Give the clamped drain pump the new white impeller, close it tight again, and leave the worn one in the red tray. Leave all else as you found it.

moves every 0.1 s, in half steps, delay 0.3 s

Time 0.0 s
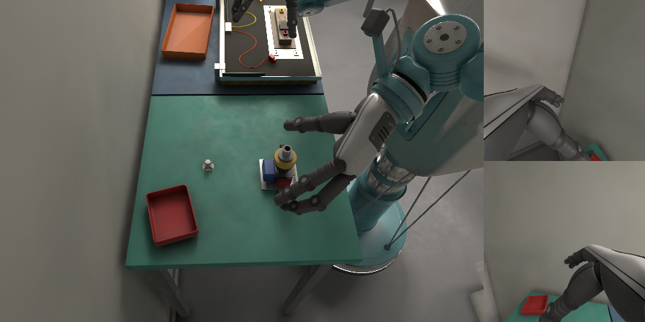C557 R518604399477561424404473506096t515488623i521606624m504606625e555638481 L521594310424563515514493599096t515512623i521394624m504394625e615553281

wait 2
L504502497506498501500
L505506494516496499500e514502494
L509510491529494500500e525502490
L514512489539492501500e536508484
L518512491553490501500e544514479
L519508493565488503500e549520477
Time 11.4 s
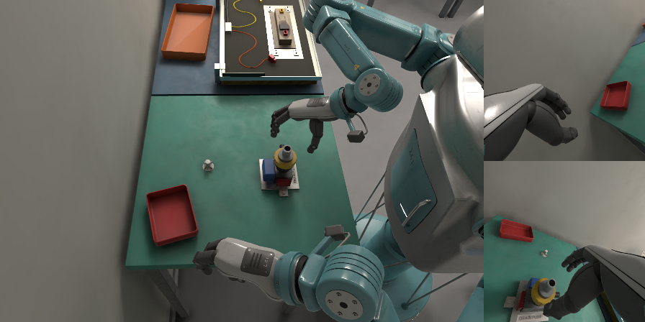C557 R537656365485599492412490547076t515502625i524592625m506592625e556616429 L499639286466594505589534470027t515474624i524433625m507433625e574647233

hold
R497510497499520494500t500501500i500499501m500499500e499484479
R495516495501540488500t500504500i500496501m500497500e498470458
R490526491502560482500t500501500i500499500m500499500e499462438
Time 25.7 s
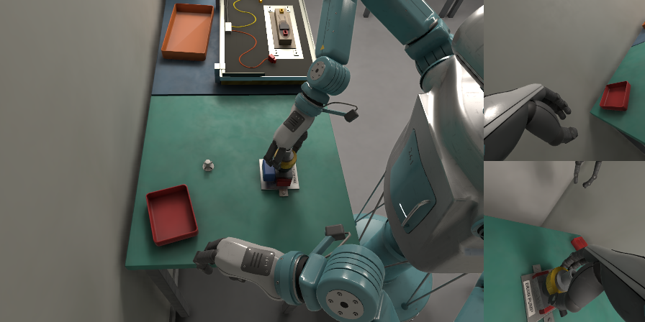C557 R535673364500600501427500432046t515516624i524577625m506576625e571596445 L499639286466594505589534470027t515474624i524433625m507433625e574647233

R502500500501422496500e466624521
R502500500500414498500e464614495
R501500502500404500500
R501500502500396500500
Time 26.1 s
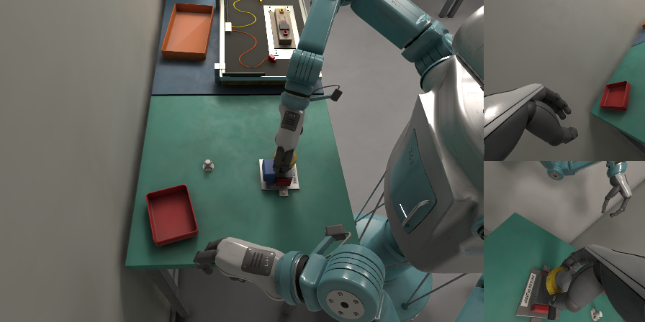C557 R535673364500600500471500404046t515516624i524577625m506576625e570608452 L499639286466594505589534470027t515474624i524433625m507433625e574647233

R501500502500392500500
R501500502502390500500t505542485i497476494e458516410
R501500502502388500500e463498398
R501500502502390500500e470488396
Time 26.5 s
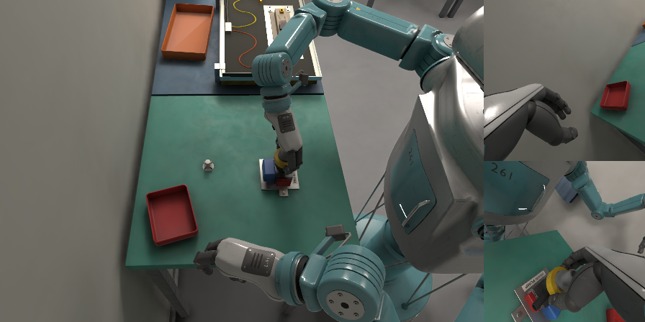C557 R535673364500600500540500408046t515516624i524577625m506577625e562627446 L499639286466594505589534470027t515474624i524433625m507433625e573647233

R501500502502390500500
R501500502504390501500e489470403
R500500502504390501500e497450409
R500500502503392503500e506444425
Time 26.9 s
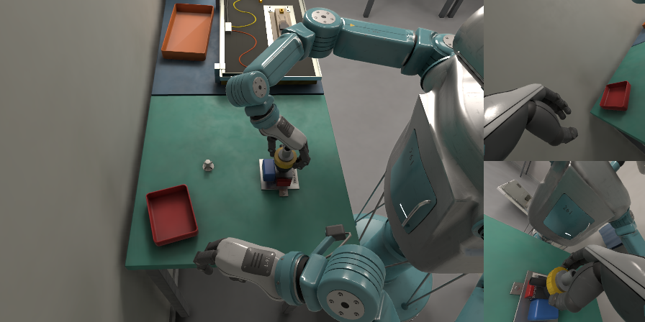C557 R535672364500600499594499465046t514516624i524577625m506576625e554629426 L499639286466594505589534470027t515474624i524433625m507433625e574647233

R499500504501408502500e507450444
R499500504502428500500t504533491i498482496m500483495e509460463
R499500504502458500500t501512498i499494499m500494499
Rt499500500i500501500m500501500
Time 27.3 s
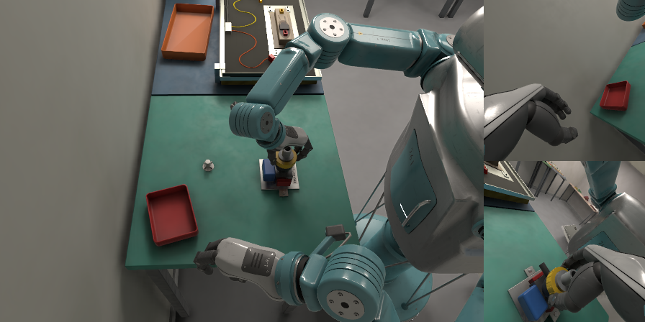C557 R535672364501600499588500548046t515516624i524577625m506576625e553618406 L499639286466594505589534470027t515474624i524433625m507433625e574647233

Rt500499500i500502500m500502500
Ri500502500m500502500
Rt501500500i500503500m500502500
Rt501496500i500505500m500505500
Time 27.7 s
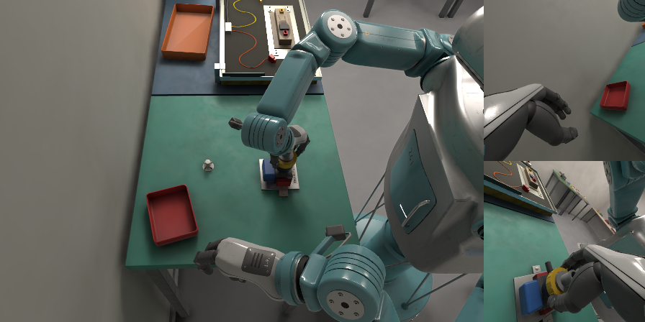C557 R535672364501600500577499564050t515513624i523578625m506577625e554616404 L499639286466594505589534470027t515474624i524433625m507433625e573648233

Rt501492500i500509500m500509500
Rt500494500i500506500m500507500
Rt500498500i500502500m500503500
R500500498500504500500t500501500
R500500498500526500500t500502500
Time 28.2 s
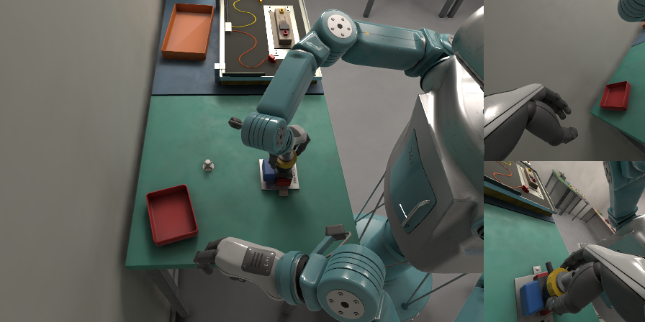C557 R535672364500600500577499563060t515508624i524584625m506583625e554616404 L499639286466594505589534470027t515474624i524433625m507433625e573648233

R500500500500554500500e498504518
R500500502500584500500
R500500502500602500500e500502560
R500500500500610500500
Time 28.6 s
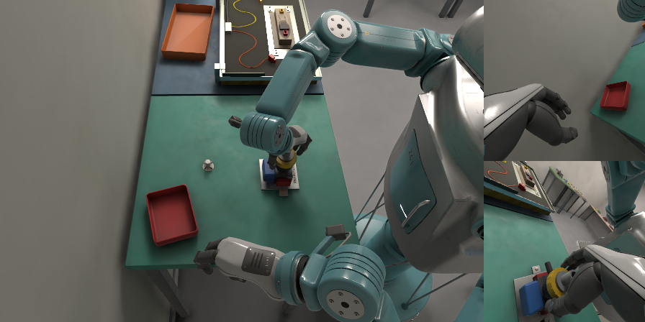C557 R535672364500600500582500557065t515507624i524586625m506586625e554616404 L499639286466594505589534470027t515474624i524433625m507433625e573648233

R500500500500612500500
R500500500500612500500
R500500502500612500500
R500498500500612500500
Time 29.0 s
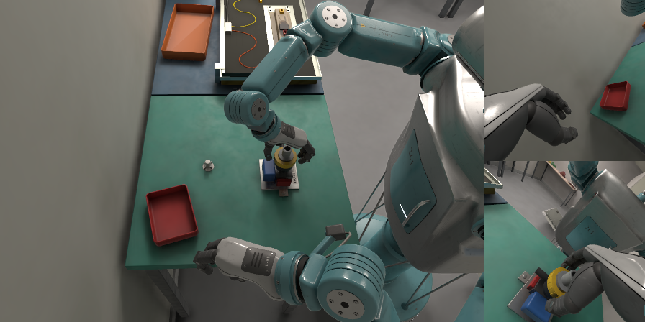C557 R535672364500600500600500491064t515507624i523586625m506586625e554617415 L499639286466594505589534470027t515474624i524433625m507433625e574647233

R502500500500612502500e544468589
R500500500500612502500e551444572
R500500500498610501500
R502500500498606501500e557394510
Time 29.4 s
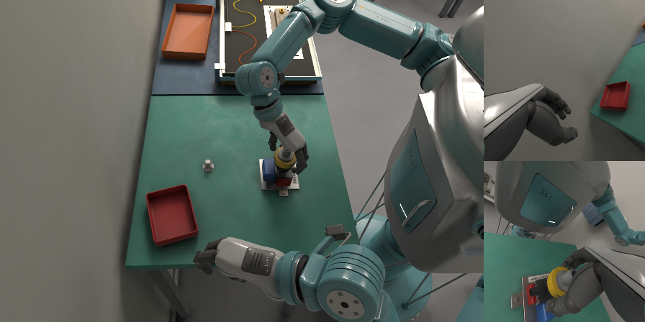C557 R535673364500600501561501421064t515507624i523586625m506586625e559616436 L499639286466594505589534470027t515474624i524433625m507433625e574647233

R502500499500602500500
R500496498500576500500
R500496498498546501500
R500500502498530500500
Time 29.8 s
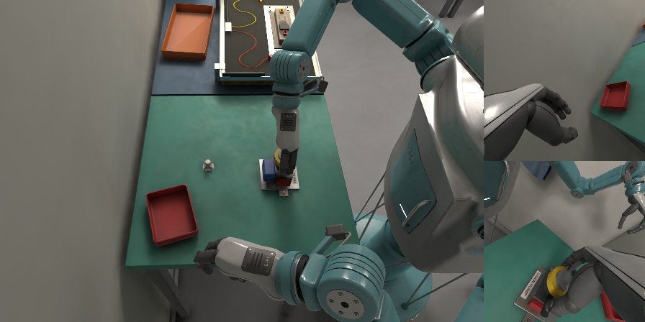C557 R535673364500600501475501403064t515507624i523586625m506586625e573591442 L499639286466594505589534470027t515474624i524433625m507433625e574647233

R499500504500526500500e520462449
R500500500500524500500e515472463
R500500498500524500500e511482472
R500500500500524500500e508490483
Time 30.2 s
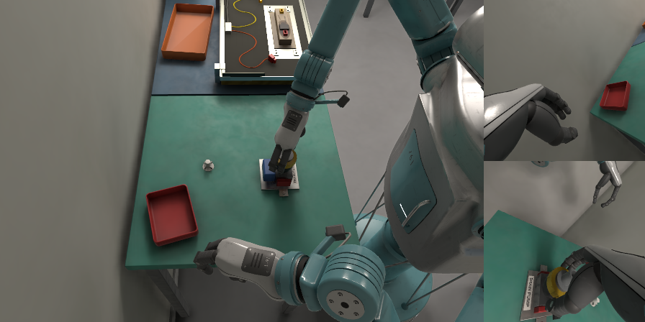C557 R535672364500600500446500416064t515507624i523586625m506586625e578579431 L499639286466594505589534470027t515474624i524433625m507433625e574647233

R500500500500524500500e503498495
R500500498500526500500
R499500498500546500500
R498500500500574500500e465540525
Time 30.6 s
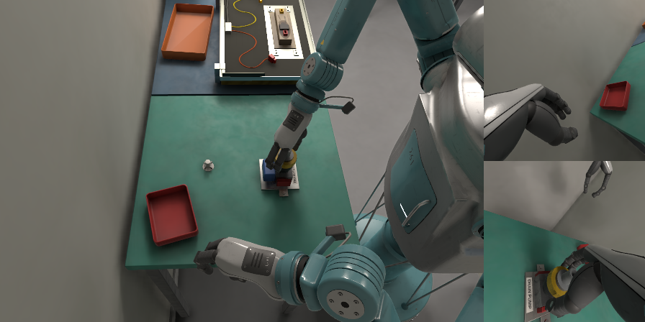C557 R535673364500600501432501427064t515507624i523586625m506586625e581575425 L499639286466594505589534470027t515474624i524433625m507433625e574647233

R498498500500596502500e451550507
R500500502500608502500e453536466
R500500502500612500500e451538441
R500500500502612500500e445552437
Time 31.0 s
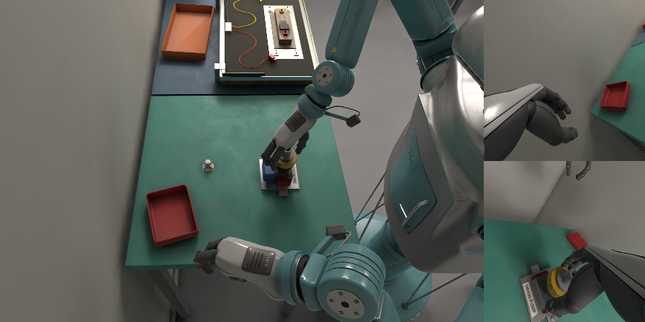C557 R535673364501600501411501454064t515507624i523586625m506586625e577580429 L499639286466594505589534470027t515474624i524433625m507433625e573647233

R500502502502612500500
R500502502502614500500
R502500499502614500500
R502500499500612500500e477542441
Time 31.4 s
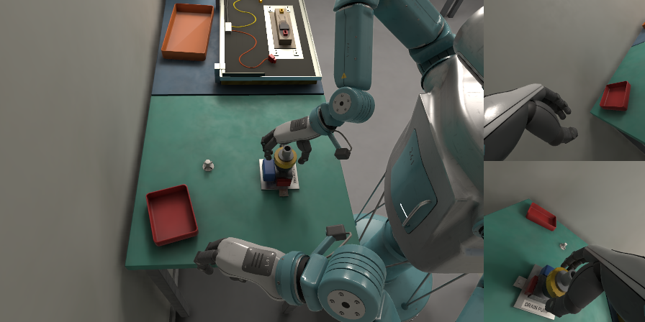C557 R535672364500600500405500532064t515507624i523586625m506586625e567589420 L499639286466594505589534470027t515474624i524433625m507433625e574647233

R500500500500602500500e468564470
R498500501502584500500e464578489
R500502502502558500500e474562496
R500502500502528500500
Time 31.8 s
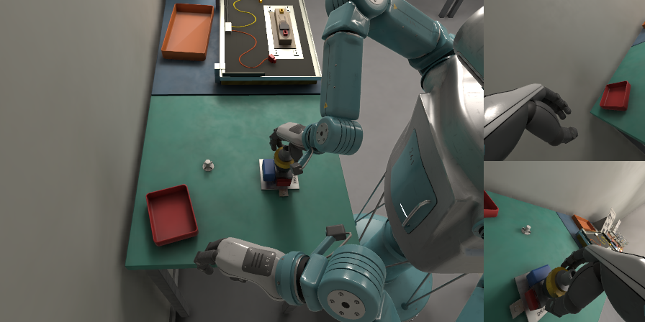C557 R535672364500600500470501595064t515507624i523586625m506586625e560600404 L499639286466594505589534470027t515474624i524433625m507433625e574647233

R500500500
hold
hold
hold
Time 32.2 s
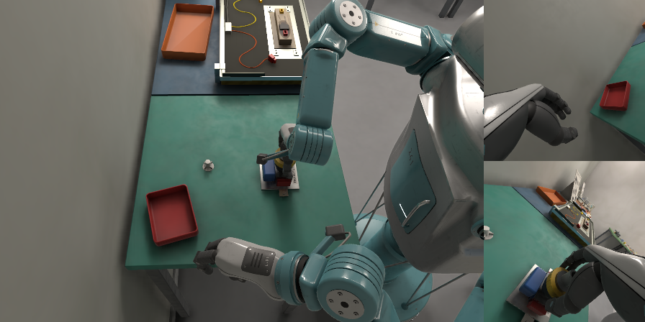C557 R535672364500600500505500600064t515507624i524586625m506586625e556608403 L499639286466594505589534470027t515474624i524433625m507433625e573648233

hold
Rt500503500i500497500m501497500
Rt500505500i500495500m501495500
Rt500505500i500495500m500495500
Rt500505500i500495500m500495500
Rt500504500i500495500m500495500
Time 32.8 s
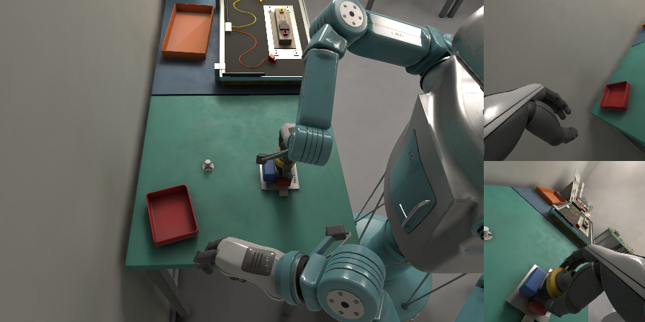C557 R535672364500600501505499600061t516509624i523585625m506585625e556608403 L499639286466594505589534470027t515474624i524433625m507433625e573648233

Rt500499500i500495500m500495500
Ri500495500m500495500
Rt500508500i500497500m500497499
Rt501526496i499490499m500490497
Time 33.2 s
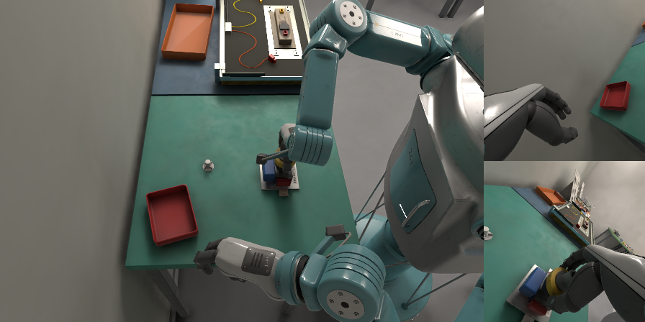C557 R535672364500600501504499600052t516513624i523579625m507579625e556608403 L499639286466594505589534470027t515474624i524433625m507433625e573648233

Rt503541489i498483496m499483494
R500500500500496500500t504543486i498480495m499481493
R500498500500472500500t504543485i498477494m499478492e506484508
R500498500498442500500m500478493e518452509
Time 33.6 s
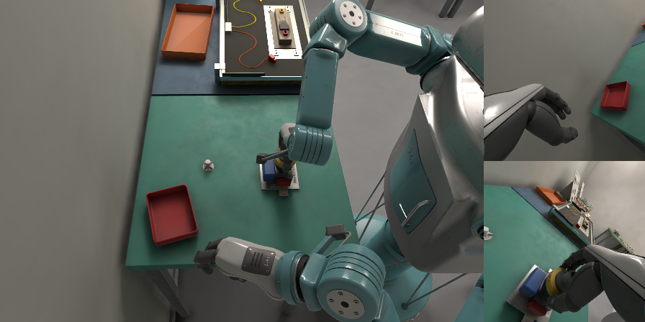C557 R535672364500600501504499600048t515514625i524577626m507577625e556608403 L499639286466594505589534470027t515474624i524433625m507433625e573648233

R500498502500418500500e524442520
R500498502500404500500
R500500502500400500500
R500498502498398500500
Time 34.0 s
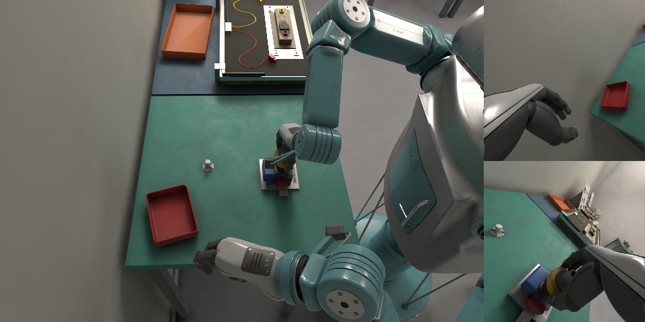C557 R535672364500600500483500599046t516516624i524577625m505576625e558603404 L499639286466594505589534470027t515474624i524433625m507433625e573647233

R500498500500398500500
R500500500500398500500
R500500500500398498500e519510601
R500500500499398498500
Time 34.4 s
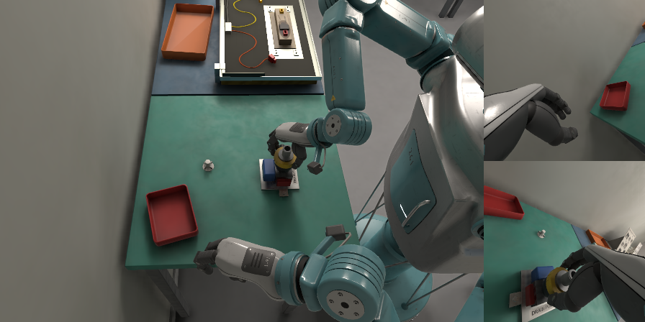C557 R535672364500600500422500563046t516516624i524576625m506576625e561597416 L499639286466594505589534470027t515474624i524433625m507433625e573648233

R500500500499398498500e528524595
R501500502500398500500
R502498500500406500500
R501498502499414498500
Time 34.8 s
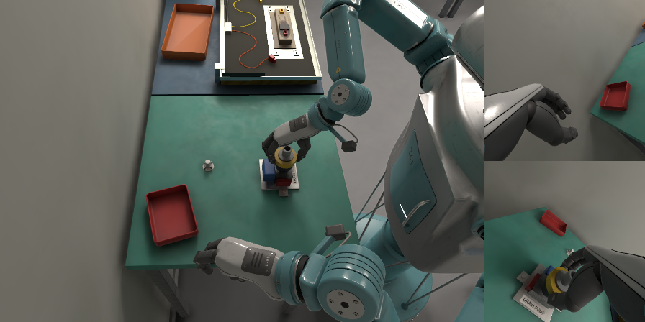C557 R535672364500600500402500483046t516516624i525577625m506576625e566601440 L499639286466594505589534470027t515474624i524433625m507433625e574647233

R500498502499418498500
R500496500500422498500
R500496500500424498500e487562513
R500496500500418498500e474596504
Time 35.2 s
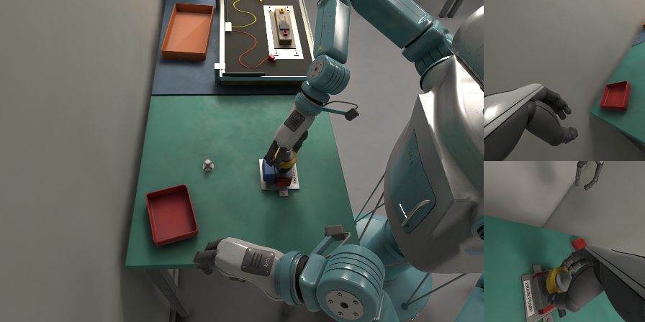C557 R535672364500600501429500430046t517516624i525577625m506577625e570606450 L499639286466594505589534470027t515474624i524433625m507433625e573648233

R501494502500408498500
R501494502500406498500
R501494502500410498500
R501494502500418500500
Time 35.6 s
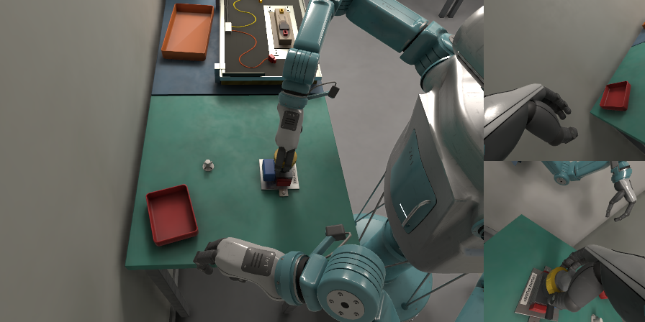C557 R535672364500600501488501401046t517516624i525577625m506577625e565623451 L499639286466594505589534470027t515474624i524433625m507433625e574647233

R501494502500426500500e471506442
R501494502502434499500
R500494502502440499500
R500494502502446500500
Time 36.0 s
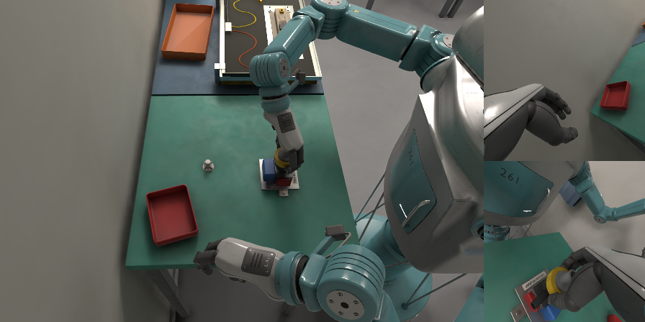C557 R535672364500600500543500410046t516516624i525577625m506577626e560629444 L499639286466594505589534470027t515474624i524433625m507433625e573647233

R501494502502452500500e486488455
R501494502502468500500
hold
hold
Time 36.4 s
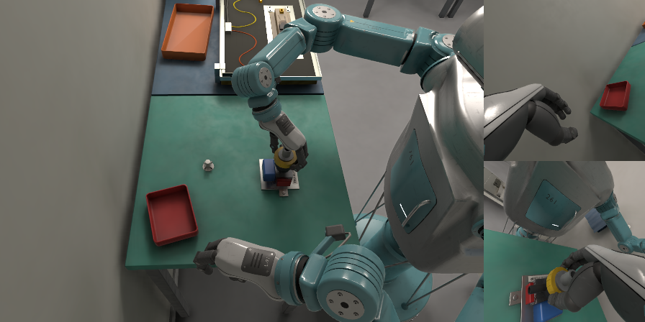C557 R535672364500600499580499440046t516516624i525577625m506577626e555630430 L499639286466594505589534470027t515474624i524433625m507433625e574647233

hold
R500494502502478500500
R500494502502456500500e492490457
R500494502502448500500
